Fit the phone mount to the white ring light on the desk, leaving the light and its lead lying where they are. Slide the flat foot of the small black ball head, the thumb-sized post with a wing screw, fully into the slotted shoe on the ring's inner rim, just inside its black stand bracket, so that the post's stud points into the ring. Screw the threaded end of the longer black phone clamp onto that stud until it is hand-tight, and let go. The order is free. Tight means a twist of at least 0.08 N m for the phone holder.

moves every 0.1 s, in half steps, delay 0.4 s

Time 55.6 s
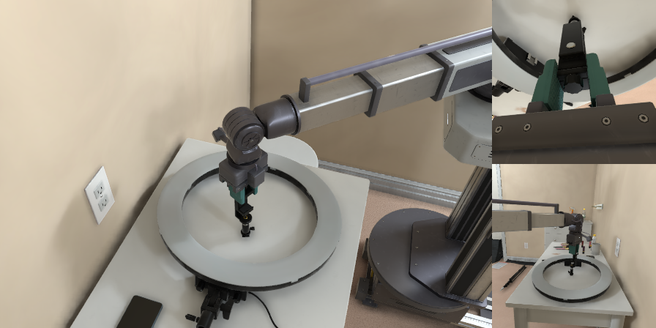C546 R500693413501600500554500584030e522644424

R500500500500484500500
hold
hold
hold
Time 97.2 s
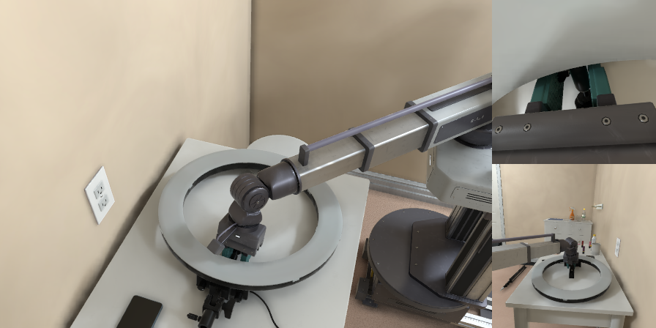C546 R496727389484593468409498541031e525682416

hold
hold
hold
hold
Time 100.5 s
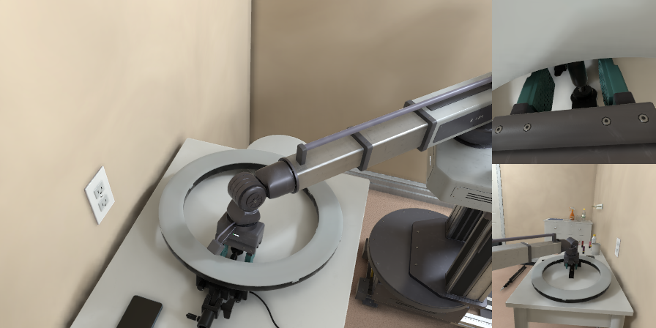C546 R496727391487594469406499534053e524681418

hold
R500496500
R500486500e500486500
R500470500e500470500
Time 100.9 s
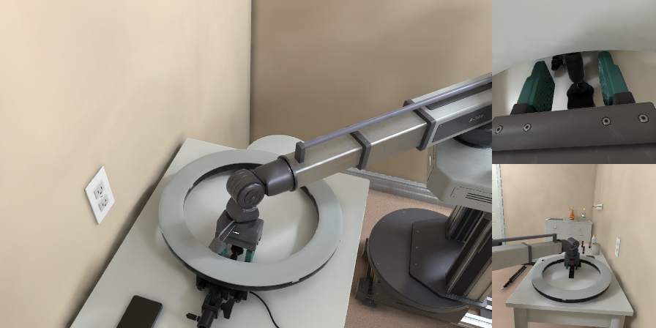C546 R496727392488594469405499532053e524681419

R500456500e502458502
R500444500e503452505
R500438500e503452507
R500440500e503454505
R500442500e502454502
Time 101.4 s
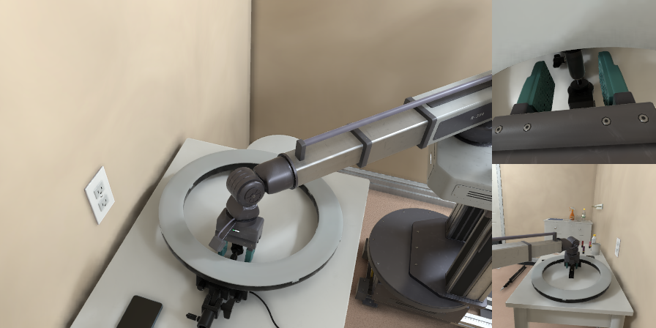C546 R496723392488594469405499532053e524676419

R500444500e500454500
R500442500e502454500
R500444500e502454500
R500452500e500454498
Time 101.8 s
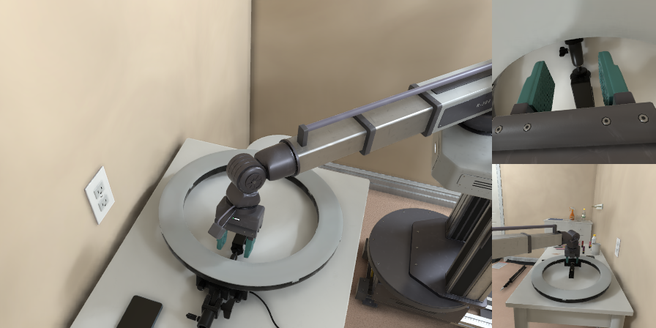C546 R496713392488594467405498532053e524666419

R500466500e499464496
R500484500
hold
hold
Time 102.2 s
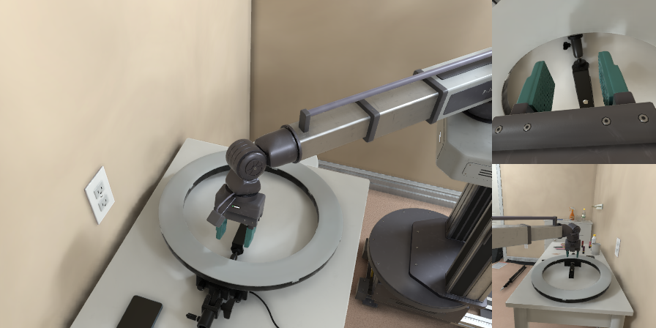C546 R496703392488594468405499532053e524656419

hold
hold
hold
hold
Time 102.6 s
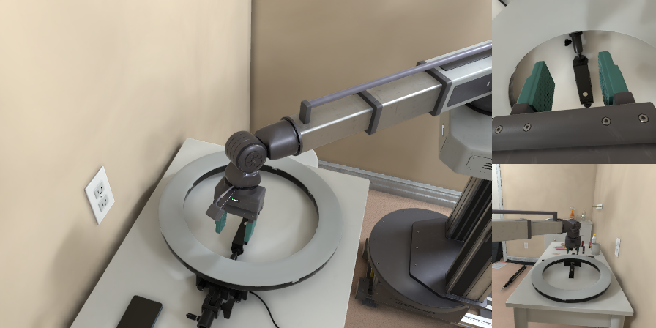C546 R496700392488594469405499532053e524654418

hold
hold
hold
hold
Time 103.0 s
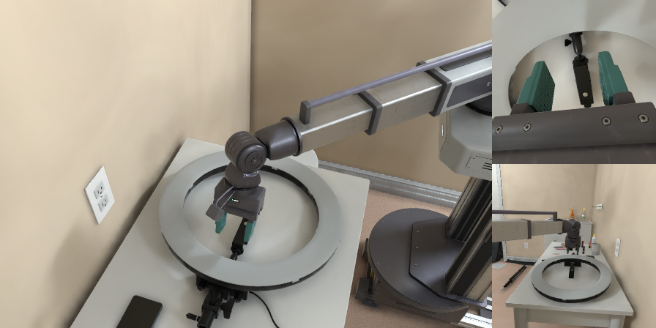C546 R496700392488594469405499532053e524654418

hold
hold
hold
hold
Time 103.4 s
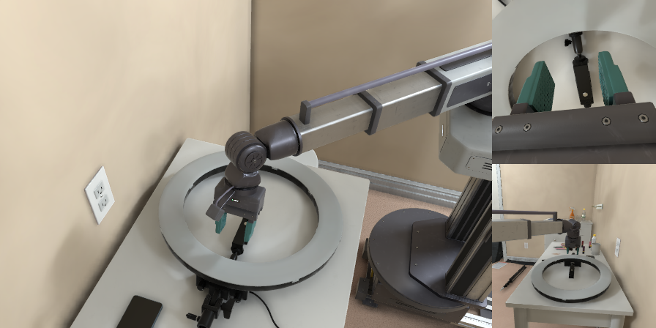C546 R496700392488594469405499532053e524654419

done
